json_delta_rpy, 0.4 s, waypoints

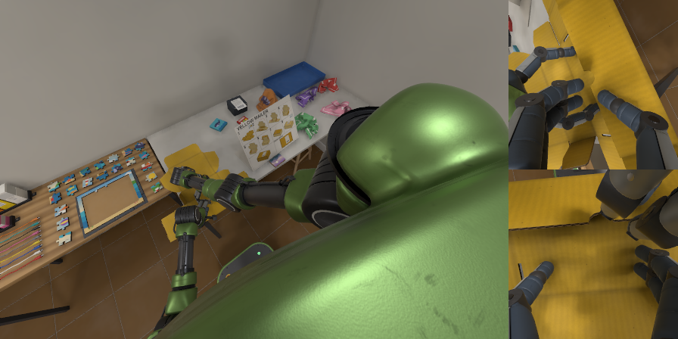R 516 -51 20, -25 3 -97, 2 100 2, 100, tips 0 -59 146, 12 58 147, -12 58 146. L 455 -11 56, 52 -46 -71, -54 47 -70, 17, tips 0 14 143, 12 -20 147, -12 -20 147. Base. Camera 74 -39 926, 41 -30 -86, -59 -80 0

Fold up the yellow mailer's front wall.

{"right": {"position": {"x": -7.1, "y": -1.8, "z": -13.9}, "rotation": {"roll": -1.1, "pitch": 1.4, "yaw": -0.2}, "grip": 0.81, "thumb": {"thumb_x": 0.0, "thumb_y": -0.9, "thumb_z": 0.0}, "index": {"index_x": 0.0, "index_y": 0.4, "index_z": -0.1}, "middle": {"middle_x": 0.0, "middle_y": 3.7, "middle_z": 0.8}}, "left": {"position": {"x": 9.6, "y": -1.4, "z": -13.5}, "rotation": {"roll": -0.1, "pitch": -0.4, "yaw": 0.1}, "grip": 0.43, "thumb": {"thumb_x": 0.0, "thumb_y": 37.0, "thumb_z": 5.1}, "index": {"index_x": 0.0, "index_y": 0.2, "index_z": 0.3}, "middle": {"middle_x": 0.0, "middle_y": 0.1, "middle_z": 0.3}}, "base": {"forward": -0.2, "left": 0.0, "turn_left": 0.0}}
